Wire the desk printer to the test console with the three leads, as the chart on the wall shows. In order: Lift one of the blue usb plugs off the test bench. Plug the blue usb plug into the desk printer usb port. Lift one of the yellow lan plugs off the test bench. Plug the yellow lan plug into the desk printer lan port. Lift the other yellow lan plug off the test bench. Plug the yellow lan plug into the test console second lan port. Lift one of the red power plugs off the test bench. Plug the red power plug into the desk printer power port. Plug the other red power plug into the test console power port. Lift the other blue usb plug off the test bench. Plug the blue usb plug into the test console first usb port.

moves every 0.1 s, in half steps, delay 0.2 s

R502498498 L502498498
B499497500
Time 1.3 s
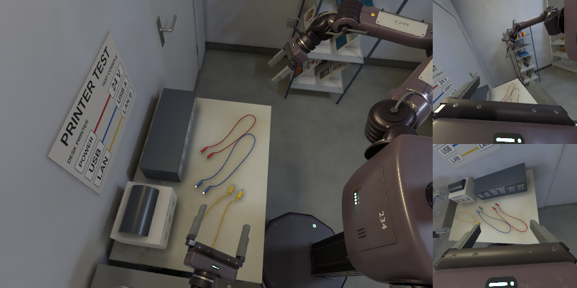C562 R548678419435573480505530595110e661626394 L504658287531507595585542469110e549658172

B498488500
B497477499
B495466498
B493457498
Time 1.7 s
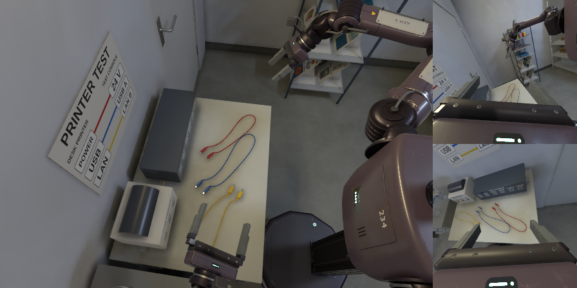C562 R549677420435573480505530595110e662626396 L504658289531507595586542470110e549658174

L507498511 B492450498
B492447498
B492447498
B492449499
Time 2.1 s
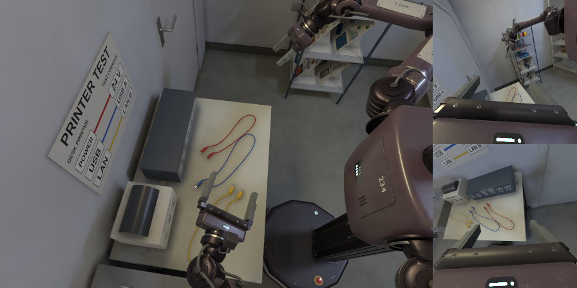C562 R556678442435573480505530595110e667626413 L511658311531507595585542469110e554658192

B493453499
B494460498
B495468498
B497479499
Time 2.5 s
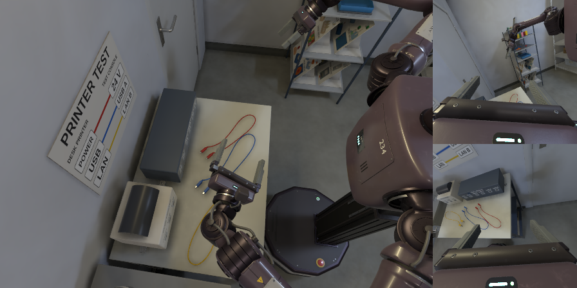C562 R563678464435573480506531595110e675626435 L517658333532507595585542468110e560658214

B499490500
hold
hold
hold
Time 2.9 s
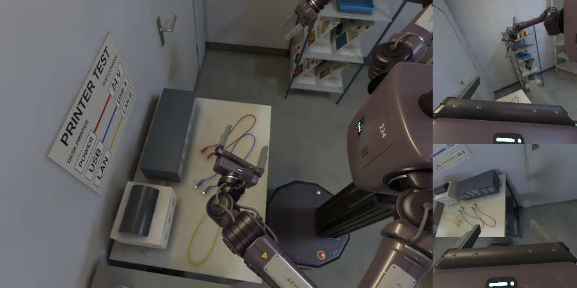C562 R566678472435573480506531595110e678626444 L520658341532507594585542468110e563658224

hold
hold
hold
hold
